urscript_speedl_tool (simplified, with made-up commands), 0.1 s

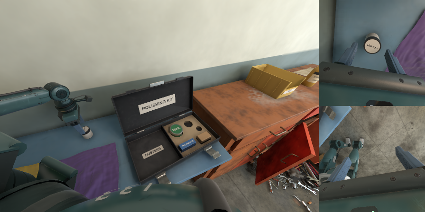R 405 238 91, 0 100 0, 100 0 -9, 110. L -387 452 361, 0 100 0, 48 0 -88, 68. Base. Head 20 41. Camera 530, 0 66 75, 100 0 0

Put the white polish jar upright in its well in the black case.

right: speedl(in_tool([0.000, 0.000, 0.000, 0.00, 0.00, 0.00]), a=5)
right: rq_move(0)
left: speedl(in_tool([0.002, -0.004, 0.099, 0.00, 0.00, 0.00]), a=5)
left: rq_move(98)
set_base([0.000, 0.000, 0.00])
set_head([0.00, 0.00])
